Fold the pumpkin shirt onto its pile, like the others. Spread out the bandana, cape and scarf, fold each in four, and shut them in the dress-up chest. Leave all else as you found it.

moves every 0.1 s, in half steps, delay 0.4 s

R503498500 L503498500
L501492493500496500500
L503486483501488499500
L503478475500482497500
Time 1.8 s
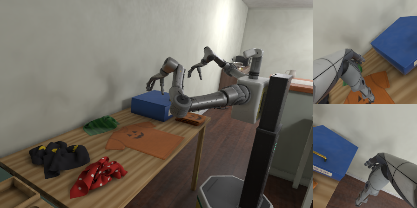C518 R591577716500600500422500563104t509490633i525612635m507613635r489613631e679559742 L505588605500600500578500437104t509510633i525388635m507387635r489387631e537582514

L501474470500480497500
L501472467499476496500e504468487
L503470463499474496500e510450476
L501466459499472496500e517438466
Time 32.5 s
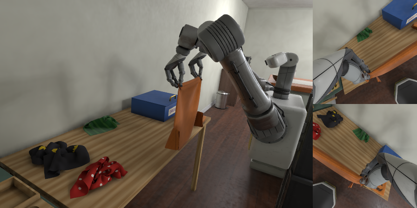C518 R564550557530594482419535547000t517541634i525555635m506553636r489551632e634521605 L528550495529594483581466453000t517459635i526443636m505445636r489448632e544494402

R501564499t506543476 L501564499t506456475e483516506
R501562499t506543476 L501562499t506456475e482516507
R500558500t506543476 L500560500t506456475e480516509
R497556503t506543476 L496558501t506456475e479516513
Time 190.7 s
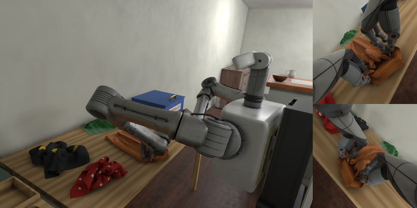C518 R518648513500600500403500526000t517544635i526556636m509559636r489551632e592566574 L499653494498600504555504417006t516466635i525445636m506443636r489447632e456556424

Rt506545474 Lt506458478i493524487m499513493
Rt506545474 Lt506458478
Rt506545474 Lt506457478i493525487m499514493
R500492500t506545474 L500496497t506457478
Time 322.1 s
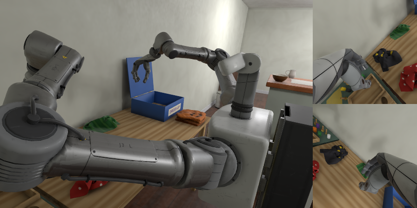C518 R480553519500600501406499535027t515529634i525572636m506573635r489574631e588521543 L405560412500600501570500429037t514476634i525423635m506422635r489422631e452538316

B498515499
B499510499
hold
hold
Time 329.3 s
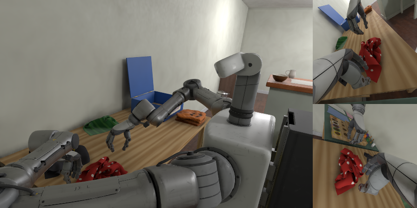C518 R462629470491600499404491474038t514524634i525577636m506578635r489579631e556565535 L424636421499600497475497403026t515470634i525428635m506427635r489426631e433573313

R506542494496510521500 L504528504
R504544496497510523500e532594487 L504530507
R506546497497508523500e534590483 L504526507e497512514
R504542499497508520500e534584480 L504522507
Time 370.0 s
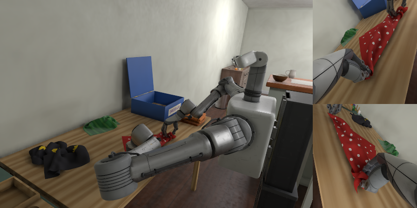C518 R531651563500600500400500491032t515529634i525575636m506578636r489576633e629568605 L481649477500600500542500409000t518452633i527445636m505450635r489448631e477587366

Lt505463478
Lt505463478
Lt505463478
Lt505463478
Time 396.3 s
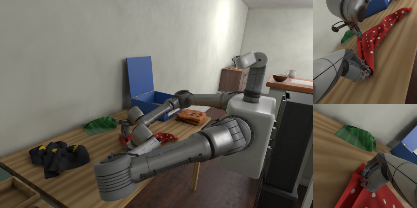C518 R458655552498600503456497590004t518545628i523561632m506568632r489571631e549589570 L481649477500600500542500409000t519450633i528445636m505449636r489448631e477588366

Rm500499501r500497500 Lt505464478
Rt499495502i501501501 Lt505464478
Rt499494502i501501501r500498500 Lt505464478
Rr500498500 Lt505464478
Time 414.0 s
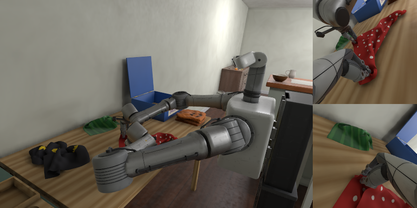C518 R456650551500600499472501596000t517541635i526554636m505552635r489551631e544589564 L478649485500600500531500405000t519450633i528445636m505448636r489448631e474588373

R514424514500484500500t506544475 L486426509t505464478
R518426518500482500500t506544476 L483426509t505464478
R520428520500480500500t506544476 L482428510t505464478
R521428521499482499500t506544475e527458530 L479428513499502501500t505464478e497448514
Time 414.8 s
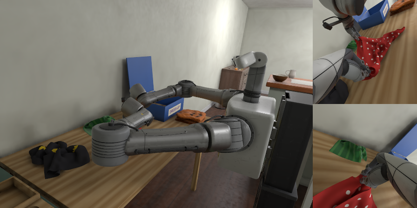C518 R461621556499600500452500588000t517542635i526555636m505552635r489551631e552573576 L472621488500600500527500404000t519450633i528445636m505448636r489448631e472568374

R523430520499482499500t506544476e531464520 L477430514t505464478
R524426518499482499500t506544475 L476426516t505464478
R527428515500482500500t506544475 L476430516t505464478
R530432515500482500500t506544475 L475430517t505464478
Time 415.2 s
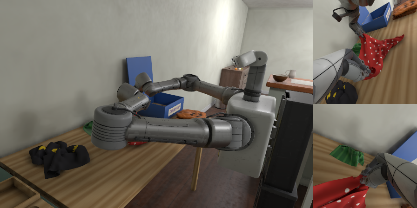C518 R465607561499600500441500581000t517542635i526555636m505552635r489551631e559563582 L467606491500600500526500403000t519450633i528445636m505448636r489448631e472557377

R530430515500482500500t506544475 L472430517t505464478
R530430513500482500500t506544475 L475430517t505464478
R531430511500482500500t506544475 L476430516t505464478
R528430508500482500500t506544475 L476428516t505464478
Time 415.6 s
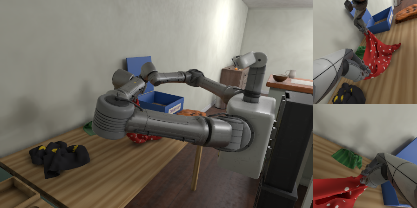C518 R470592564500600500431500572000t517542635i526555636m505552635r489551631e566556587 L461591494500600500526500403000t519450633i528445636m505448636r489448631e473550381

R527428507499482499500t506544475e524466504 L477430514t505464478
R525428506499484499500t506543476e521464501 L479430513t505464478
R524426504500486500500t506543475e518464498 L480426511t505464478
R521428504500486500500t506543475 L482426510t505464478
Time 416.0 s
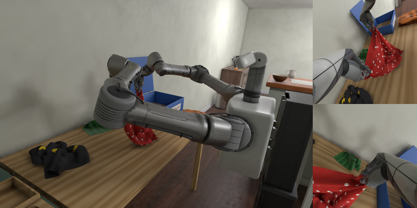C518 R475578567499600500422499563000t517542635i526555636m505552635r489551631e574550590 L455577498501600500526500403000t519450633i528445636m505448636r489448631e472545386

R520426503500486500500t506543475 L484428510t505464478e506468537
R518430501500486500500t506543475 L484432510t505464478e507468535
R517438500500488500500t506543475 L487436507t505464478
R514448500500490500500t506543475 L492448506t505464478
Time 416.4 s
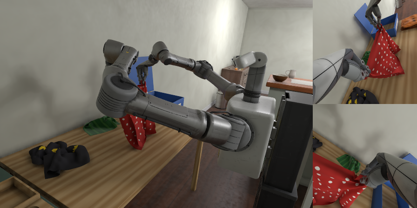C518 R480563569500600500415500553000t517542635i526555636m505552635r489551631e579542591 L450562501501600500526500403000t519450633i528445636m505448636r489448631e473539393

R510460499500492500500t506543475 L494460503t505464478
R507476499t506543475 L497478500t505464478
Rt506543475 L499492499t505464478
Rt506543475 Lt505464478
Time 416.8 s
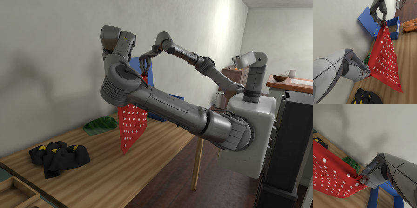C518 R483549569500600500411500545000t517542635i526555636m505551635r489551631e582536590 L447549503501600500525500403000t519450633i528445636m505448636r489448631e474532399

Rt506543475 Lt505464478
Rt506543475 Lt505464478
Rt506543475 Lt505464478
Rt506543475 L503498497t505464478
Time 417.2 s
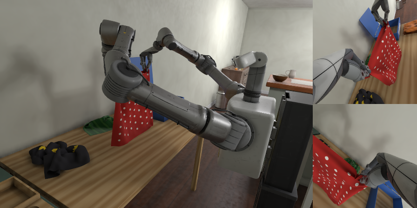C518 R484545569500600500409500542000t517542635i526555636m505551635r489551631e582534589 L446545503500600500526500403000t519450633i528445636m505448636r489448631e475530402

Rt506543475 L503496494t505464478
Rt506543475 Lt505464478
Rt506543475 L503498497t505464478
Rt506543475 Lt505464478
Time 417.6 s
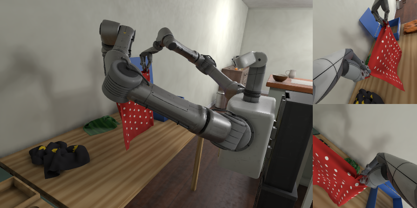C518 R484545569500600500409500542000t517542635i526555636m505551635r489551631e582534589 L446545503500600500526500403000t519450633i528445636m505448636r489448631e475530402

Rt506543475 Lt505464478
Rt506543475 Lt505464478
Rt506543475 Lt505464478
Rt506543475 Lt505464478
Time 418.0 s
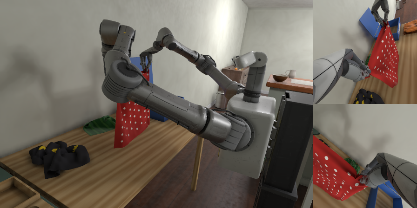C518 R484545569500600500409500542000t517542635i526555636m505551635r489551631e582534589 L446545503500600500526500403000t519450633i528445636m505448636r489448631e475530401

Rt506543475 Lt505464478
Rt506543475 Lt505464478
Rt506543475 Lt505464478
Rt506543475 Lt505464478
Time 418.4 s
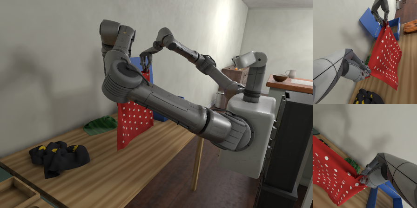C518 R484545569500600500409500542000t517542635i526555636m505551635r489551631e582534589 L446545503500600500526500403000t519450633i528445636m505448636r489448631e475530401

Rt506543475 Lt505464478
Rt506543475 Lt505464478
Rt506543475 Lt505464478
Rt506543475 Lt505464478
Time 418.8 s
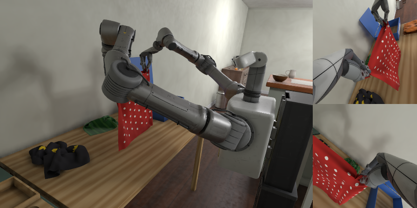C518 R484545569500600500409500542000t517542635i526555636m505551635r489551631e582534589 L446545503500600500526500403000t519450633i528445636m505448636r489448631e475530401

Rt506543475 Lt505464478
Rt506543475 Lt505464478
Rt506543475 Lt505464478
Rt506543475 Lt505464478
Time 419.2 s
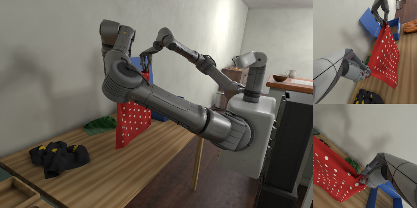C518 R484545569500600500409500542000t517542635i526555636m505551635r489551631e582534589 L446545503500600500526500403000t519450633i528445636m505448636r489448631e475530401

Rt506543475 Lt505464478
Rt506543475 Lt505464478
Rt506543475 Lt505464478
Rt506543475 Lt505464478
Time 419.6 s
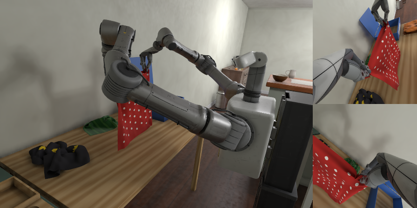C518 R484545569500600500409500542000t517542635i526555636m505551635r489551631e582534589 L446545503500600500526500403000t519450633i528445636m505448636r489448631e475530401

Rt506543475 Lt505464478
Rt506543475 Lt505464478
Rt506543475 Lt505464478
Rt506543475 Lt505464478
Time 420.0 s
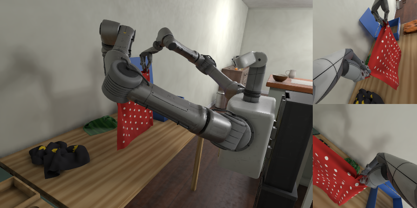C518 R484545569500600500409500542000t517542635i526555636m505551635r489551631e582534589 L446545503500600500526500403000t519450633i528445636m505448636r489448631e475530401

Rt506543475 Lt505464478
Rt506543475 Lt505464478
Rt506543475 Lt505464478
Rt506543475 Lt505464478
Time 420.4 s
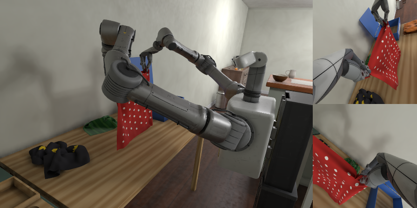C518 R484545569500600500409500542000t517542635i526555636m505551635r489551631e582534589 L446545503500600500526500403000t519450633i528445636m505448636r489448631e475530401

Rt506543475 Lt505464478
Rt506543475 Lt505464478
Rt506543475 Lt505464478
Rt506543475 Lt505464478
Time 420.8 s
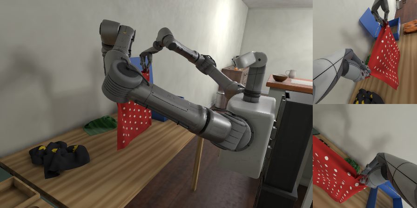C518 R484545569500600500409500542000t517542635i526555636m505551635r489551631e582534589 L446545503500600500526500403000t519450633i528445636m505448636r489448631e475530401

Rt506543475 Lt505464478
Rt506543475 Lt505464478
Rt506543475 Lt505464478
Rt506543475 Lt505464478
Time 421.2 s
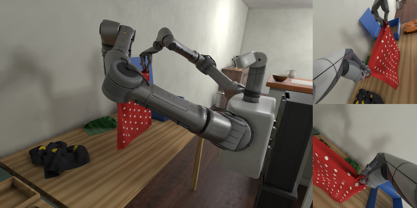C518 R484545569500600500409500542000t517542635i526555636m505551635r489551631e582534589 L446545503500600500526500403000t519450633i528445636m505448636r489448631e475530401

Rt506543475 Lt505464478
Rt506543475 Lt505464478
Rt506543475 Lt505464478
Rt506543475 Lt505464478
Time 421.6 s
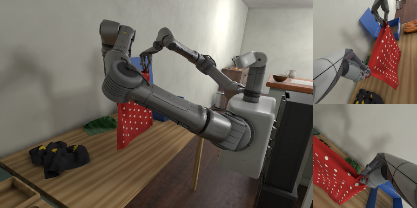C518 R484545569500600500409500542000t517542635i526555636m505551635r489551631e582534589 L446545503500600500526500403000t519450633i528445636m505448636r489448631e475530401

Rt506543475 Lt505464478
Rt506543475 Lt505464478
Rt506543475 Lt505464478
Rt506543475 Lt505464478
Rt506543475 Lt505464478
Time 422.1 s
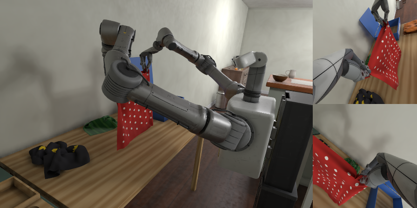C518 R484545569500600500409500542000t517542635i526555636m505551635r489551631e582534589 L446545503500600500526500403000t519450633i528445636m505448636r489448631e475530401

Rt506543475 Lt505464478
Rt506543475 Lt505464478
Rt506543475 Lt505464478
Rt506543475 Lt505464478
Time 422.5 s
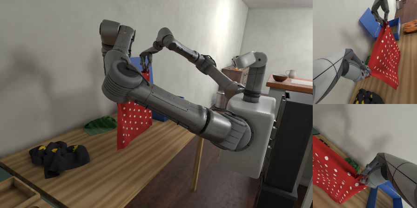C518 R484545569500600500409500542000t517542635i526555636m505551635r489551631e582534589 L446545503500600500526500403000t519450633i528445636m505448636r489448631e475530401

Rt506543475 Lt505464478
R496498501t506543475 L496498501501498501500t505464478
R487498507t506543475 L487498504t505464478
R477500511501500501500t506543475 L476500510501498501500t505464478
R469502517t506543475 L466502514501496501500t505464478
R463504523503502503500t506543475 L459504519501494501500t505464478
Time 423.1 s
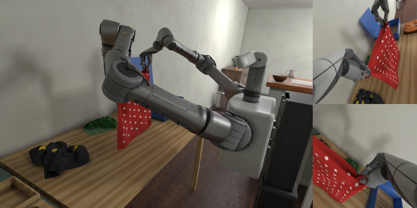C518 R484545569500600500409500542000t517542635i526555636m505551635r489551631e582534589 L446545503500600500526500403000t519450633i528445636m505448636r489448631e475530401

R459504524501502504500t506543475 L456504519503494503500t505464478
R458506526501502504500t506543475 L456506521504494501500t505464478
R458508526503502503500t506543475 L455508520504494501500t505464478
R456508524504502504500t506543475 L455510523503494503500t505464478e502504544
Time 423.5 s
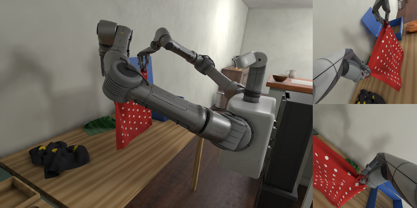C518 R479546571499600500409499543000t517542635i526555636m505551635r489551631e579534588 L441545505500600501527501404000t519450633i528445636m505448636r489448631e475531405

R458508526t506543475 L455510523504494504500t505464478
R456510527501504504500t506543475 L455508523504494504500t505464478
R455512529503504506500t506543475 L455510526504494504500t505464478
R452516529504504504500t506543475e462508473 L451514527t505464478
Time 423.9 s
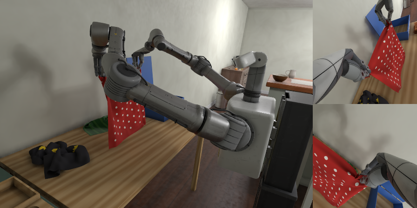C518 R470547577498600501410498544000t517542635i526555636m505551635r489551631e572536585 L431547510500600503531503405000t519450633i528445636m505448636r489448631e474533412

R451518530504504504500t506543475 L449518529503496503500t505464478
R455520529503506506500t506543475 L452522526503496503500t505464478
R465524524t506543475 L463524520504496504500t505464478
R482528516503504503500t506543475 L480528511t505464478
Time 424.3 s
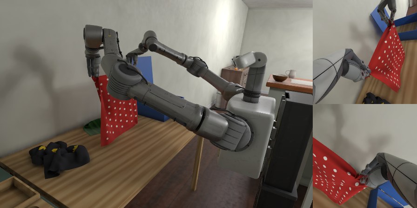C518 R460550583495600502411495546000t517542635i526555636m505551635r489551631e566538581 L421549515498600505535506406000t519450633i528445636m505448636r489448631e474534421

R500532503t506543475 L499532499500498503500t505464478
R518538493501502501500t506543475 L514538489t505464478
R528544486t506543475 L528544483t505464478
R534546483499502499500t506543475 L532546479499498499500t505464478e481524448
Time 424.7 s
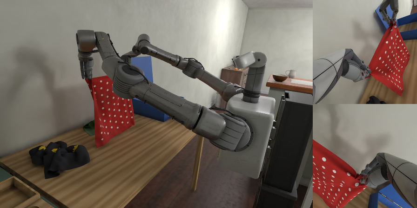C518 R450555588494600503413493548000t517542635i526555636m505551635r489551631e558540576 L411554521498600507537508407000t519450633i528445636m505448636r489448631e476536433

R534546483499502496500t506543475 L532544479497500497500t505464478e488520455
R535542484499502496500t506543475 L532542479t505464478e487518465
R534542483499504496500t506543475 L534542480496502499500t505464478
R535542481496504496500t506543475e521518518 L535540479496502499500t505464478
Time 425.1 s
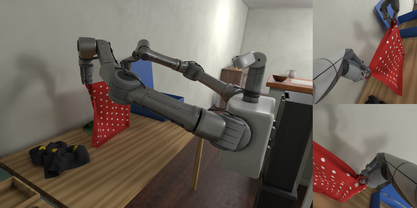C518 R451563588493600504414492550000t517542635i526555636m505551635r489551631e561545580 L412562521496600507537508408000t519450633i528445636m505448636r489448631e473541426

R535538481496504496500t506543475e518512515 L535538479496502499500t505464478
R538538481497504494500t506543475 L537538477497502497500t505464478
R537538480499506496500t506543475 L537538477497502497500t505464478
R538538481499506496500t506543475 L537538477496502499500t505464478
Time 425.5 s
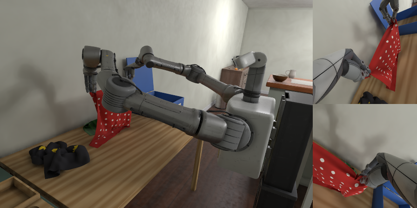C518 R458572584495600503415494552000t517542635i526555636m505551635r489551631e567550586 L419572517497600505537505407000t519450633i528445636m505448636r489448631e470545416

R538538481499504496500t506543475 L537536477496502499500t505464478
R537536480497504497500t506543475 L537538477t505464478
R537538480497504497500t506543475 L537538477497502497500t505464478
R537538480500504497500t506543475 L535540479t505464478
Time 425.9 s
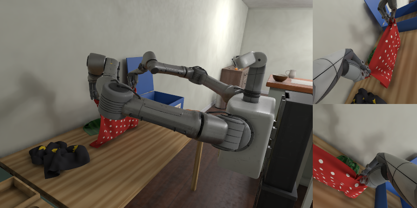C518 R465580580497600502416497555000t517542635i526555636m505551635r489551631e572552590 L426580513498600502536503407000t519450633i528445636m505448636r489448631e469548408

R538538481500504497500t506543475 L535538479t505464478e500512475
R538538481499504499500t506543475 L537538477500502500500t505464478
R538538479499504499500t506543475 L537538477t505464478
R538538479500504500500t506543475 L537540477t505464478
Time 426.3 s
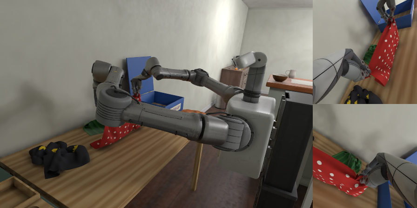C518 R472589576499600500418499557000t517542635i526555636m505551635r489551631e576556593 L433588509499600500534501406000t519450633i528445636m505448636r489448631e469551401

R537538480501504499500t506543475e513514507 L537538477499502499500t505464478
R537538480500504497500t506543475 L537538477t505464478
R537536480499504499500t506543475 L537538477t505464478
R538538481500504500500t506543475 L537538477500502500500t505464478
